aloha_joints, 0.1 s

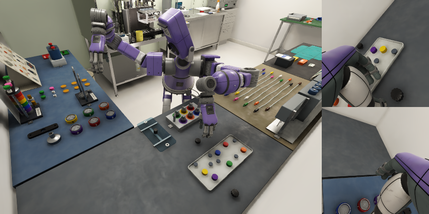R joints 54 118 23 91 -64 90 -169, 402 -418 307, 0 0 -100, 100 0 0, 96, tips 15 -12 123, 21 106 124, 4 106 125, -13 107 122. L joints 145 30 -92 96 71 -88 78, 612 83 87, -1 0 -100, -97 -22 1, 37, tips 15 -21 124, 24 -73 126, 6 -73 125, -10 -40 66. Torso joints 253. Base. Camera 1146 -97 672, -77 -3 -64, -5 100 1
[2.528, 0.531, -1.604, 1.676, 1.232, -1.533, 1.361, 0.39, 0.015, -0.021, 0.124, 0.024, -0.073, 0.126, 0.006, -0.073, 0.125, -0.010, -0.040, 0.066, 0.943, 2.060, 0.398, 1.583, -1.113, 1.573, -2.948, 1.00, 0.015, -0.012, 0.123, 0.021, 0.106, 0.124, 0.004, 0.106, 0.125, -0.013, 0.107, 0.122, 0.253, 0.000, 0.000, 0.000]

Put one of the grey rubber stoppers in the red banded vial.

[2.493, 0.537, -1.628, 1.496, 1.207, -1.427, 1.203, 0.39, 0.015, -0.020, 0.124, 0.024, -0.073, 0.126, 0.006, -0.073, 0.125, -0.010, -0.040, 0.066, 0.941, 2.065, 0.401, 1.576, -1.109, 1.575, -2.950, 1.00, 0.015, -0.012, 0.123, 0.021, 0.106, 0.124, 0.004, 0.106, 0.125, -0.013, 0.107, 0.122, 0.251, 0.000, 0.000, 0.000]
